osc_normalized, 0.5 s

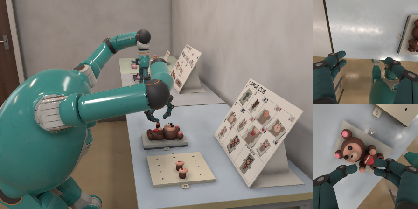R 443 34 104, 1 1 -100, -81 -59 -1, 33, tips 0 -26 129, 12 24 130, -12 24 130. L 385 293 195, 1 0 -100, 9 -100 0, 94, tips 0 56 146, 12 -55 147, -12 -55 147. Base. Camera 371 -1196 596, 4 95 -32, 100 -5 -2

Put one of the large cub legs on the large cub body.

[0.140, -0.673, -0.041, -0.003, -0.001, -0.068, 0.43, 0.000, 0.000, 0.000, 0.000, 0.000, 0.007, 0.000, 0.000, 0.000, 0.000, 0.000, 0.000, 0.000, 0.000, 0.000, -0.50, 0.000, 0.000, 0.000, 0.000, 0.000, 0.000, 0.000, 0.000, 0.000, 0.000, 0.000, 0.000]
